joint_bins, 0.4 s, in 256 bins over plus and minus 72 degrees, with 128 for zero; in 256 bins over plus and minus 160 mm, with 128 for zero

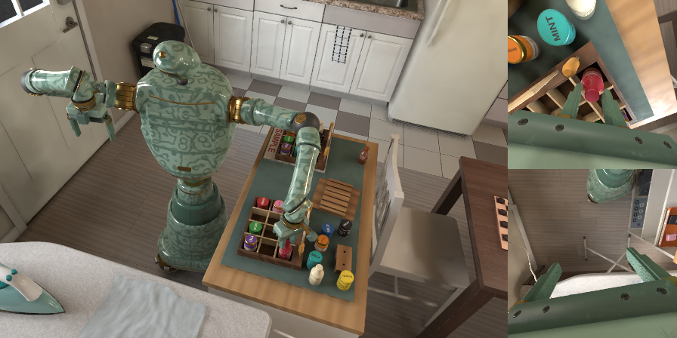R joints 135 56 -89 118 -107 139 -165, 331 -245 337, 0 0 -100, 0 100 0, 110. L joints -48 130 29 77 144 -79 -114, 514 459 107, 0 -1 -100, 59 -81 0, 34. Torso joints 361. Base. Camera 1227 354 1149, -71 -3 -70, -11 99 6

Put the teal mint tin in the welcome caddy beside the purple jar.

128 128 128 128 128 128 128 255 130 128 128 128 129 126 129 78 128 128 128 128
